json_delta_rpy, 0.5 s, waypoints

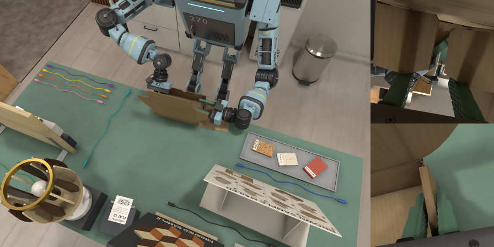R 536 -105 902, 62 4 -79, 4 -100 -1, 13. L 493 97 934, -3 -100 -6, 100 -4 2, 46. Base. Camera 1061 320 1913, -41 -22 -88, -38 92 -6

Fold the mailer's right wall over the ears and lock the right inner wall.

{"right": {"position": {"x": 8.1, "y": -0.2, "z": -1.0}, "rotation": {"roll": -5.6, "pitch": 0.4, "yaw": 0.5}, "grip": 0.25}, "left": {"position": {"x": 0.4, "y": -0.1, "z": -2.5}, "rotation": {"roll": 0.1, "pitch": 0.0, "yaw": -0.1}}}
